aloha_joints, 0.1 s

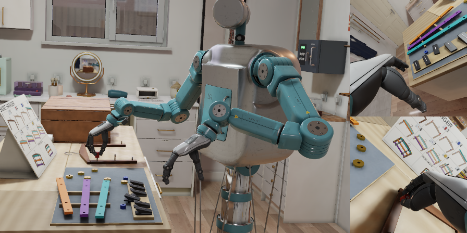R joints 5 40 -6 106 23 -67 32, 459 -385 49, 2 3 -100, 97 -26 1, 9, tips 15 35 124, 24 57 125, 6 60 125. L joints 3 57 -16 135 28 -76 46, 380 291 125, 0 0 -100, -100 0 0, 96, tips 15 12 123, 21 -106 124, 4 -106 125. Torso joints 409. Base. Camera 1002 1556 530, -41 -90 -15, -91 41 5
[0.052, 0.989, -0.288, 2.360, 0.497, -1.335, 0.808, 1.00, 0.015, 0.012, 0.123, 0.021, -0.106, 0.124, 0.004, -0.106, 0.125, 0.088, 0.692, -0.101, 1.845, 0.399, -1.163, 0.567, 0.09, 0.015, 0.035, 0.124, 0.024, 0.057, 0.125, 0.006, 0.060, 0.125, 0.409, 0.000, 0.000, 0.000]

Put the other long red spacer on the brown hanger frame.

[0.052, 0.989, -0.288, 2.360, 0.497, -1.335, 0.808, 1.00, 0.015, 0.012, 0.123, 0.021, -0.106, 0.124, 0.004, -0.106, 0.125, 0.078, 0.677, -0.110, 1.816, 0.380, -1.125, 0.563, 0.00, 0.017, 0.046, 0.121, 0.023, 0.050, 0.123, 0.006, 0.057, 0.123, 0.409, 0.000, 0.000, 0.000]
